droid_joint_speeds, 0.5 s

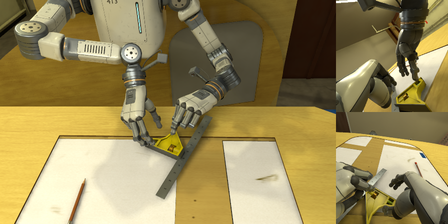R joints 87 7 -102 102 -141 77 -49, 454 119 80, 13 41 -90, 96 -29 1, 52, tips 15 13 124, 24 80 125, 6 81 125, -10 40 66, -21 39 60. L joints -3 32 10 111 89 -49 -51, 462 178 95, 50 -45 -74, -55 49 -68, 0, tips 21 -45 80, 17 -47 124, 6 -43 74, -10 -40 66, -22 -39 60. Torso joints 622. Camera 945 215 599, -74 -8 -67, -6 100 -5

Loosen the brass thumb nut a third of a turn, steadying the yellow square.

[-0.14, -0.01, -0.10, -0.10, -0.12, -0.11, 0.05, 0.46, 0.000, 0.000, 0.000, 0.000, 0.000, 0.000, 0.000, 0.000, 0.000, 0.000, 0.000, 0.000, 0.000, 0.000, 0.000, 0.00, 0.00, 0.00, 0.00, 0.00, 0.00, 0.00, 1.00, 0.000, 0.000, 0.000, 0.000, 0.000, 0.000, 0.000, 0.000, 0.000, 0.000, 0.000, 0.000, 0.000, 0.000, 0.000, 0.000]
